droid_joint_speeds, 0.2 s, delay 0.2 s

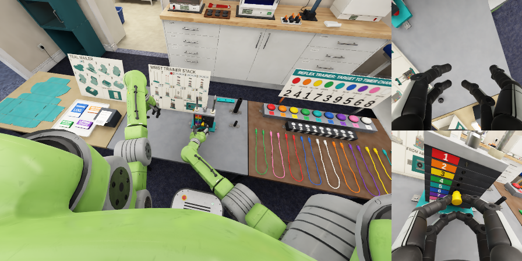R joints -51 -21 65 28 89 67 -34, 538 52 78, 91 -15 -39, -1 -94 34, 12, tips 18 -14 146, 18 14 146, -18 3 143, -18 -6 144. L joints 20 -12 87 31 50 -134 -1, 496 351 176, 1 0 -100, -86 51 -1, 73, tips 18 71 146, 18 -18 146, -18 -18 147, -18 18 147. Torso joints 726. Base. Camera 98 15 796, 49 10 -86, 19 -98 0

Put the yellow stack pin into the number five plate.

[0.05, 0.08, -0.05, -0.03, 0.01, -0.06, 0.01, 1.00, 0.000, 0.000, 0.000, 0.000, 0.000, 0.000, 0.000, 0.000, 0.000, 0.000, 0.000, 0.000, 0.00, 0.00, 0.00, 0.00, 0.00, 0.00, 0.00, 0.42, 0.000, 0.000, 0.000, 0.000, 0.000, 0.000, 0.000, 0.000, 0.000, 0.000, 0.000, 0.000, 0.000, 0.000, 0.000, 0.00]
